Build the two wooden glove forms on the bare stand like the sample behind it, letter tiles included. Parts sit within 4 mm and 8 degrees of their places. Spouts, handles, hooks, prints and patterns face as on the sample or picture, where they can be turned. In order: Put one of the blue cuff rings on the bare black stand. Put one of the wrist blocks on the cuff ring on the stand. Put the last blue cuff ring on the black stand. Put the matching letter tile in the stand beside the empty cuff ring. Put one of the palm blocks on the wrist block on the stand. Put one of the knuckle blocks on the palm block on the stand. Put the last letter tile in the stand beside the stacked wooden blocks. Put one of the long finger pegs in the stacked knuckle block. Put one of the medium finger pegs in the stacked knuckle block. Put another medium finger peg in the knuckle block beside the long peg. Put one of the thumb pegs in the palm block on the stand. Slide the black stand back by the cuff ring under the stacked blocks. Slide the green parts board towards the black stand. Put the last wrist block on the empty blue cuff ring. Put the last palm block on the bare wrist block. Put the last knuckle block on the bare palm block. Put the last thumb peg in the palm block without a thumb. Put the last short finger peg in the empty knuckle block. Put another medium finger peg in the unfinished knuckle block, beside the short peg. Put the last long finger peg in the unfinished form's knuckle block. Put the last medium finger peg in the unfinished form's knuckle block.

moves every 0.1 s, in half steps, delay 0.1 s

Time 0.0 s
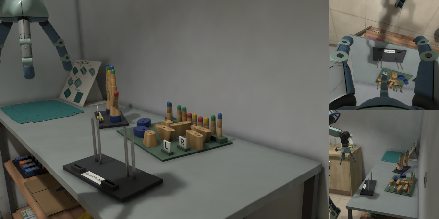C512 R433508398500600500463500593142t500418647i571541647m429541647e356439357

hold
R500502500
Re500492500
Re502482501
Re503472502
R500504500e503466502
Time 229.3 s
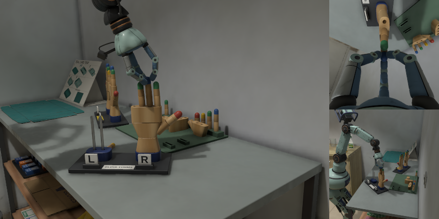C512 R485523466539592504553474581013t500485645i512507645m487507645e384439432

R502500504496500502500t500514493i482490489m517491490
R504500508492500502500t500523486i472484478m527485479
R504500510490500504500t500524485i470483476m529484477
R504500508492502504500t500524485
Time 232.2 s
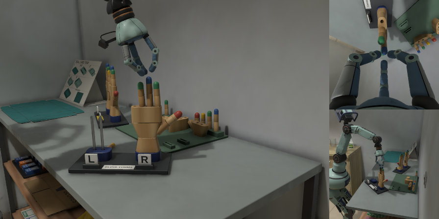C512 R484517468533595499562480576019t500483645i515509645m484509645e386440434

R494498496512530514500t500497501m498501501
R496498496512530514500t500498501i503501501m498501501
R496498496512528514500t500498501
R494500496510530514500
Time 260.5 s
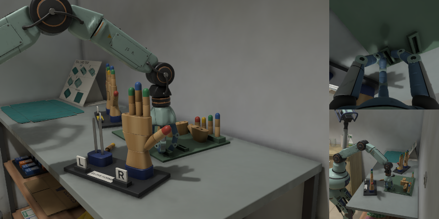C512 R495585481501600500590499457010t500491646i519515647m494500640e425478451

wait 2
Rt500515492i481486490m511496493
Rt500499500i499500500m501500500
Rt500498500i502501500m498501500
Rt500496499i503502500m496502500
Rt500485499i508503500m488508503
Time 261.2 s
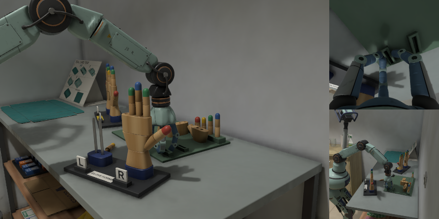C512 R495584481501600500590499457013t500489647i520517647m494500640e425478451

Rt500480499i512503499m486510505
Ri510502499m488510505
Rt500494500i504499500m492507504
Rt500501500i497497500m495505502
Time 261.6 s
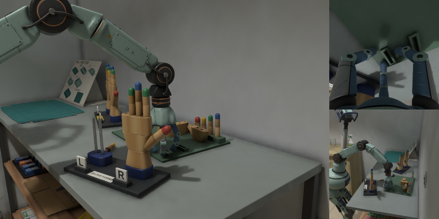C512 R495585481501600500590499456043t500470646i531519646m480510645e425478451

Ri494495500
Ri494496500m498502501
hold
hold
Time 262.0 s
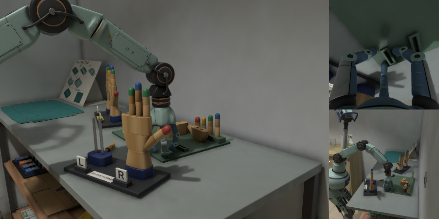C512 R495585481501600500590499456041t500472646i526515647m476514646e425478451

hold
hold
R502488502e502488500
R504468502e504468502
R506454504e504450502
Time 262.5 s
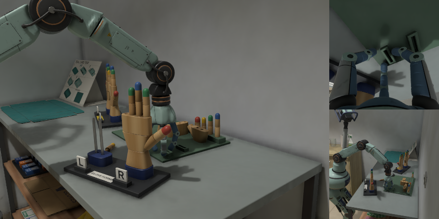C512 R495582481501600500590499456040t500472646i525514647m476514647e425477451

R504450504e504442502
R502450502500500500500e506440502
R500456500e508440502
R496478496e514450504
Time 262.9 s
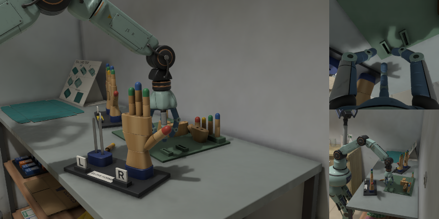C512 R496570482502600500590499456040t500472646i525514647m476514647e426465451

R494498494e510472504
R496508496
hold
R498492498500500500500
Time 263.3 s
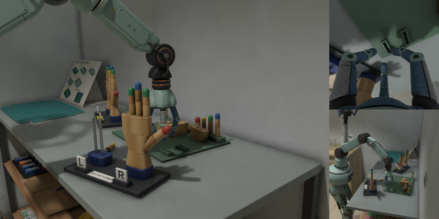C512 R495571481501600499590499456040t500472646i525514647m476514647e429458452

hold
R500500504t500504501i495497500m504497500
R490502508494502502500
R476502516488506502500t500504500m504498500
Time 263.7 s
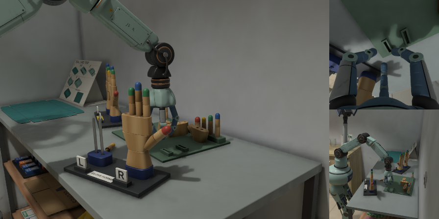C512 R495570481500600499590499456037t500474647i523513647m477513647e428458452

R459506531480508502500t500503499i496498499m505498499
R447508541472510504500t500502500i499500500m501500500
R439510547468512507500t500501500
R435512549466512505500
